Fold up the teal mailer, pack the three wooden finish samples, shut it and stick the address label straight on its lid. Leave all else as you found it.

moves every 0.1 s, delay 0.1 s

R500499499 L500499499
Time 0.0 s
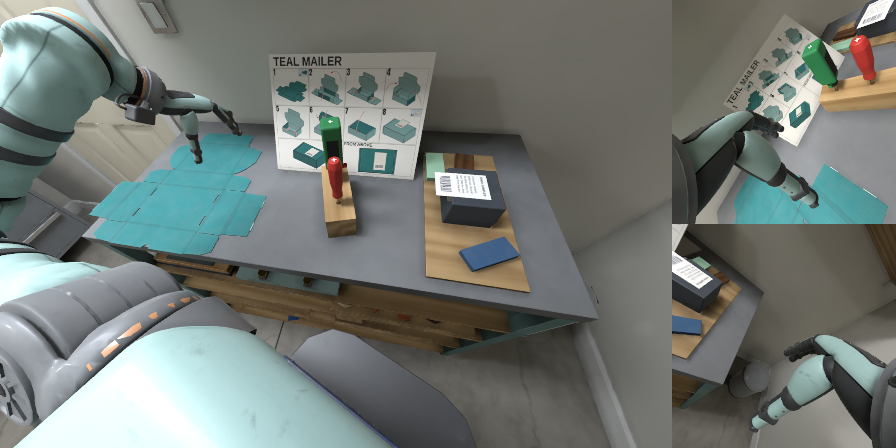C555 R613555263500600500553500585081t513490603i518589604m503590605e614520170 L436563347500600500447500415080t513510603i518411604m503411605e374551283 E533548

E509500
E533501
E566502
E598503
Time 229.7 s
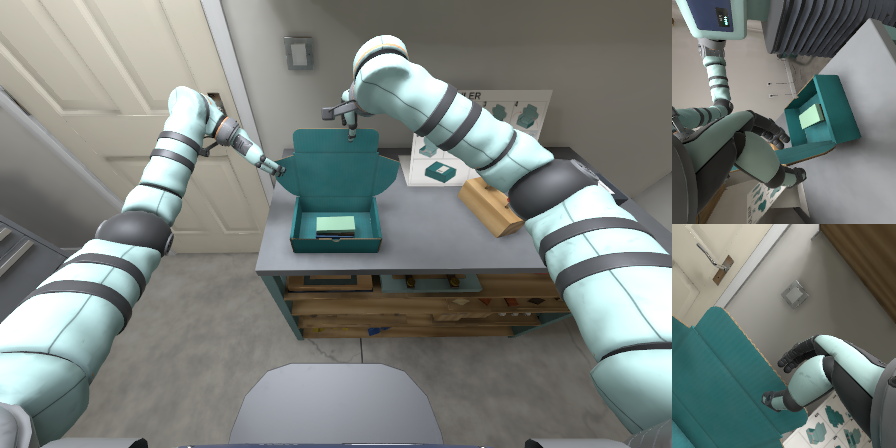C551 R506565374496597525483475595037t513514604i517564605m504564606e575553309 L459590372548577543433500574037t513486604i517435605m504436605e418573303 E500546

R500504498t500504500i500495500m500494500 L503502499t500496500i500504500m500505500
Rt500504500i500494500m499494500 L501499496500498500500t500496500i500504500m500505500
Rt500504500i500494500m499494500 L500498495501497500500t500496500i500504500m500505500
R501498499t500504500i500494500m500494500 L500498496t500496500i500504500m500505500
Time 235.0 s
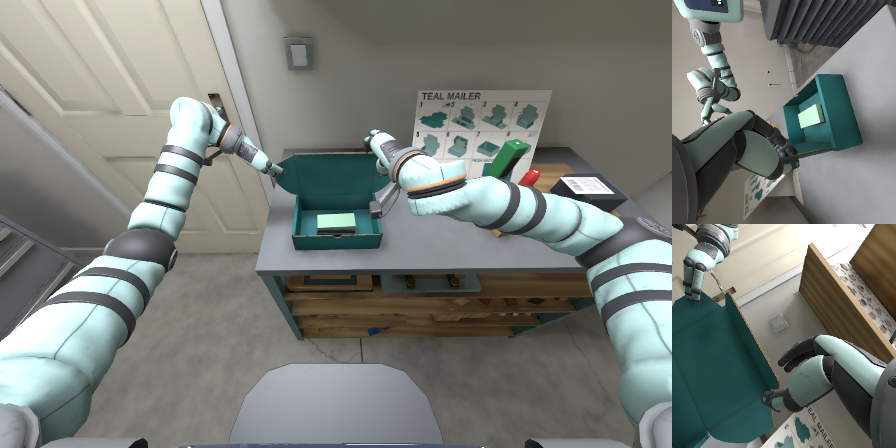C551 R521570352499579561459444572040t513513604i518566605m504566605e603564295 L461592370543576548426500567002t512471604i518461604m504453605e417581299 E500546

R533498495479489476500
R528498497484485480500 Lt504488496
R523500498489481484500
R518502500495476488500
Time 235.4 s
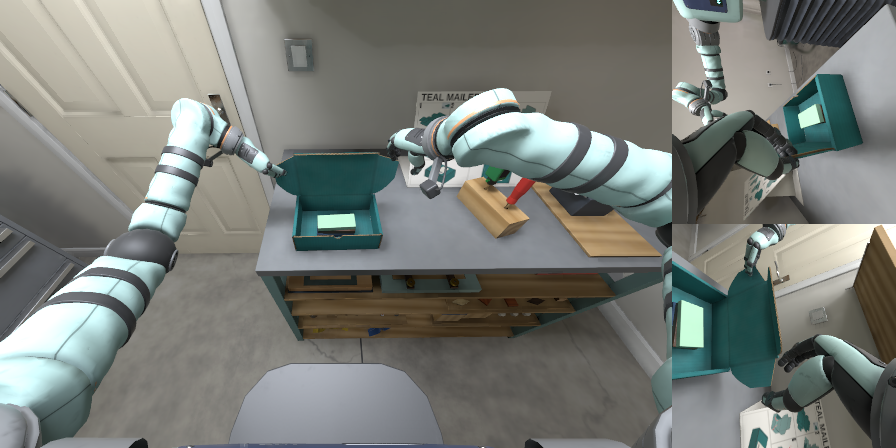C551 R536570351521590539432484572040t512513604i518566605m504566605e611547290 L461592370543576548426500567002t512471604i518461604m504453605e418581300 E500546

R513503502500472493500
R509503504503469496500
R507504504505467498500
R506504505506466500500
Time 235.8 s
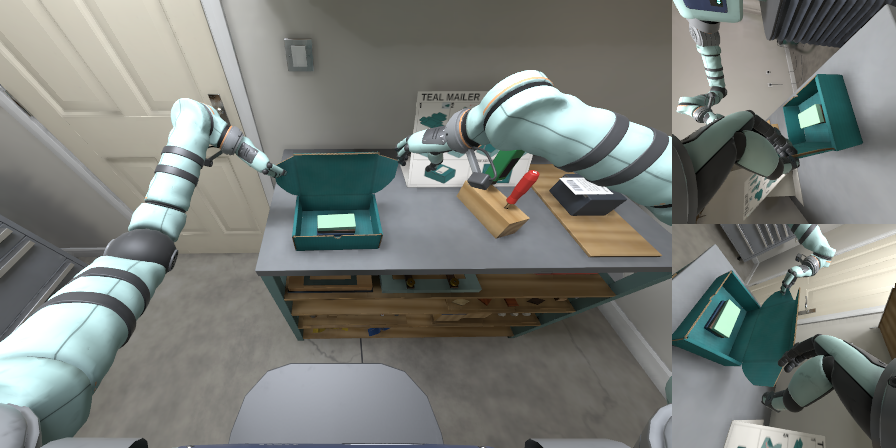C551 R542572352515588545408496539040t512513604i518566605m504566605e616548284 L461592370543576548426500567002t513471604i518461604m504453605e418581300 E500546

R506504506507465500500e499523499
R506504506507465500500
R506504506507465500500
R505504506507465500500
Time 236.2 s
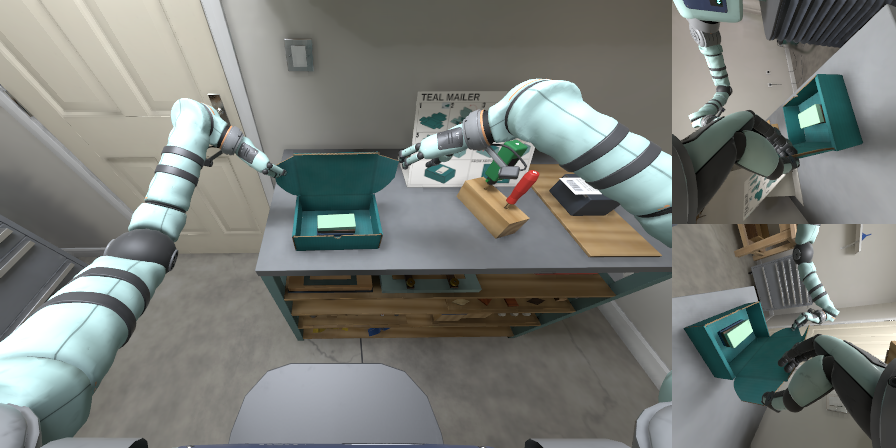C551 R544574355488583554401495487040t512513604i518566605m504566605e617556283 L461592370543576548426500567002t513471604i518461604m504453605e417581300 E500546

R504504506506465500500
R504504506506466500500
R504503506506468500500
R502501504504480499500
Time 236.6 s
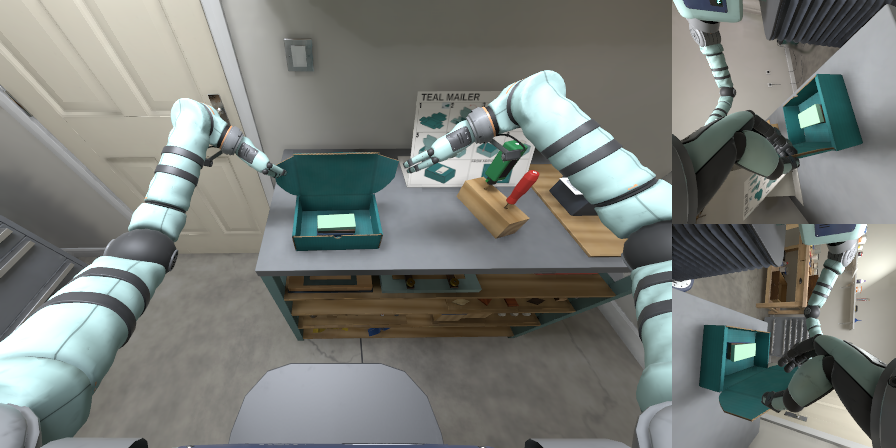C551 R546576358459578548421497438040t512513604i518566605m504566605e609561290 L461592370543577548426500567002t513471604i518461604m504453605e417581299 E500546

hold
R500499498
hold
hold
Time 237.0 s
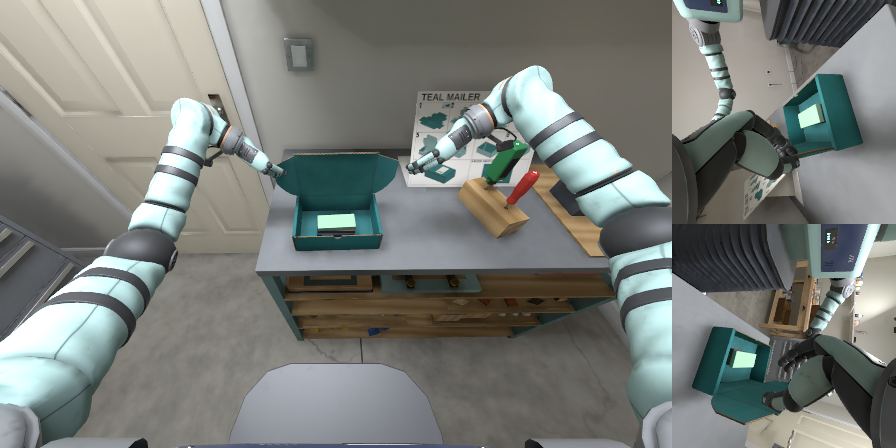C551 R546577359452576543433500425040t512513604i518566605m504566605e605560294 L461592370543576548426500567002t513471604i518461604m504453605e418581299 E500546

hold
R496504512500499500500
R492511524500498500500
R490513527500498500500
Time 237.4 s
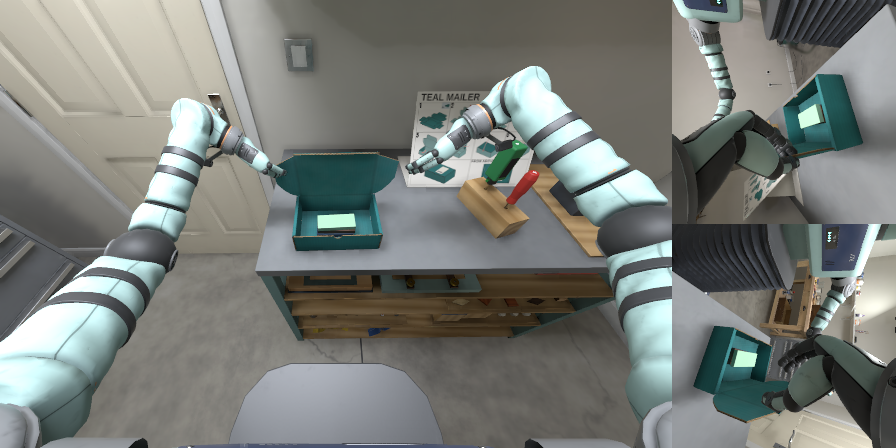C551 R545579363451576542434499425040t512513604i518566605m504566605e599561298 L461592370543577548426500567002t513471604i518461604m504453605e417581300 E500546

R490514525
R489515519501499499500e468504516 Lt504488496i499506497
R487517513
R487517509
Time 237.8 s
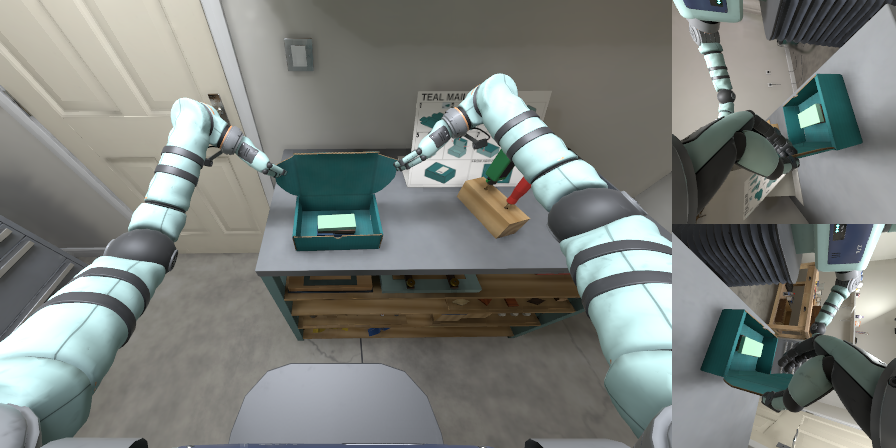C551 R541585372450576541436499423040t512513604i518566605m504566605e590561303 L461592370543576548426500567002t513471604i517461604m504453605e417581299 E500546

R489515507t500503500i500497500m499497500
R492510504500502500500t500505500i500495500m499495500
R496504500i500495500m500495500
R498500497501502499500t500504500i500495500m500495500
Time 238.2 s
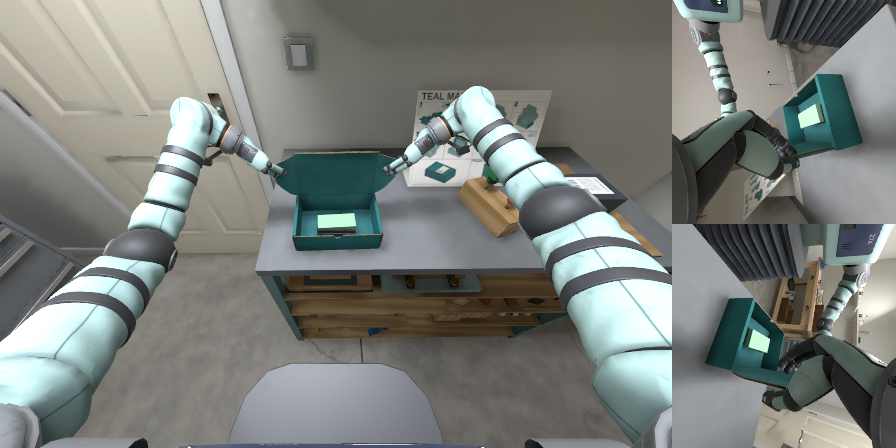C551 R537591376450577541436499424035t513515604i518563605m503564605e582563306 L461592370543576548426500567002t513471604i517461604m504453605e417581299 E500546

R499499496501502499500t500504500i500495500m500495500
R500499496500502500500t500504500i500495500m500495500
R500498496500502501500t500504500i500495500m500495500
R500498496500502500500t500499500i500495500m500495500
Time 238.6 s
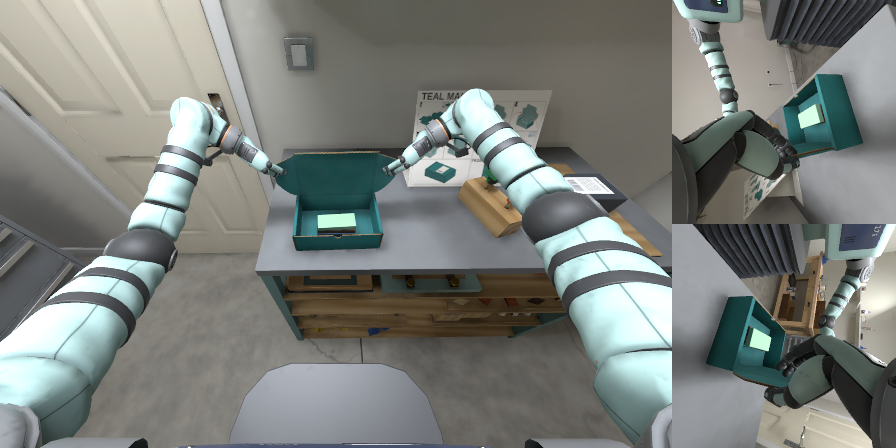C551 R536592375452577543433500425025t513520604i518557605m503557605e585564305 L461592370543576548426500567002t513471604i517461604m504453605e417581299 E500546

R499499496500502500500i500495500m500495500
R499499496500502500500i500495500m500495500
R500498496500502500500i500495500m500495500
R500498496500502500500i500494500m500495500
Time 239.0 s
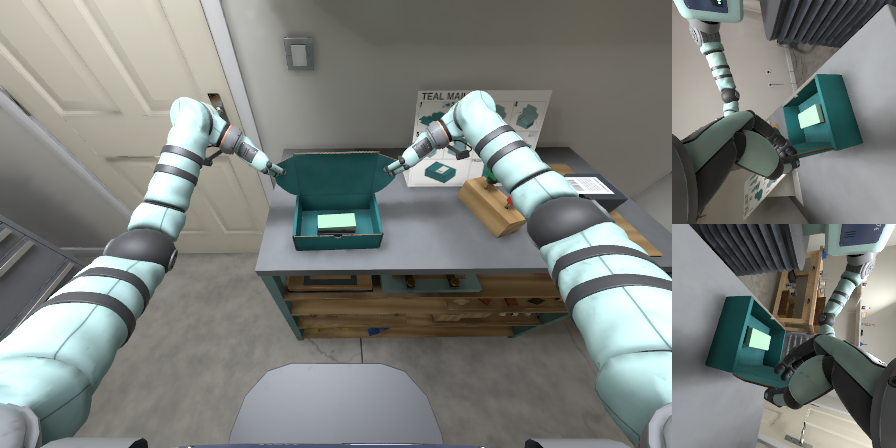C551 R536592374454577544431500428020t512518605i518551605m503551605e587566303 L461592370543576548426500567002t513471604i517461604m504453605e417581299 E500546

R499499496500502500500i500494500m500495500
R499499496500502500500i500494500m500495500
R500498496500502500500t501503500m500497500
Rt501508499i500497498m500500499
